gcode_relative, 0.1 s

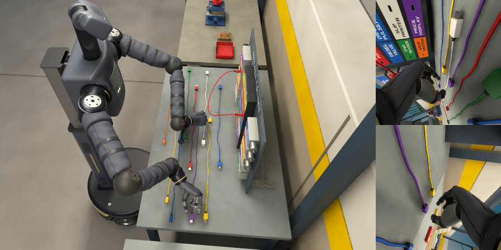R 457 -479 46, -6 -82 -57, 100 -8 0, 16, tips 15 25 124, 15 69 126, 7 44 74, -10 41 66, -22 39 59. L 507 57 46, 7 81 -58, -100 9 0, 17, tips 15 -24 124, 15 -70 125, 6 -43 74, -10 -40 66, -21 -38 59. Base. Camera 435 -960 1260, 0 62 -78, 100 -1 0

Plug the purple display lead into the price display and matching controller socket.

T1 G91 G1 X-0.9 Y0.2 Z-7.8 A0.0 B0.0 C0.0 S16.1
T2 G91 G1 X0.8 Y-0.3 Z-7.2 A0.0 B0.0 C0.0 S16.6
